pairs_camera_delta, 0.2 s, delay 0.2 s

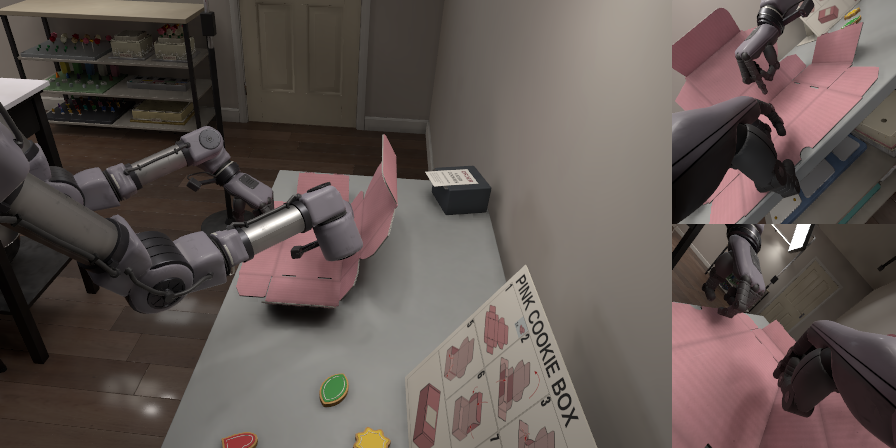R -15 24 1130, 8 45 89, -19 -87 46, 0, tips 21 44 80, 20 47 124, 5 44 74, -11 40 66, -27 38 59. L -176 19 1200, 12 87 48, -93 -7 37, 21, tips 16 -21 108, 23 -72 109, 5 -43 72, -11 -40 63, -27 -37 57. Base. Camera 1506, 2 -83 -56

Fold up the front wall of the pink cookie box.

R: position x=+5 y=-7 z=+42 rotation rx=-4.4 ry=+1.2 rz=-4.3 thumb thumb_x=+0 thumb_y=+0 thumb_z=+0 index index_x=+0 index_y=+0 index_z=+0 middle middle_x=+0 middle_y=+0 middle_z=+0 ring ring_x=+0 ring_y=+0 ring_z=+0 little little_x=+0 little_y=+0 little_z=+0 | L: position x=+2 y=-4 z=+13 rotation rx=+2.1 ry=-2.6 rz=-0.9 grip=+8 thumb thumb_x=+0 thumb_y=+6 thumb_z=+0 index index_x=+0 index_y=-5 index_z=+0 middle middle_x=+0 middle_y=+0 middle_z=+2 ring ring_x=+0 ring_y=+0 ring_z=+3 little little_x=+0 little_y=+0 little_z=+2 | base forward=+0 left=+0 turn_left=+0.0
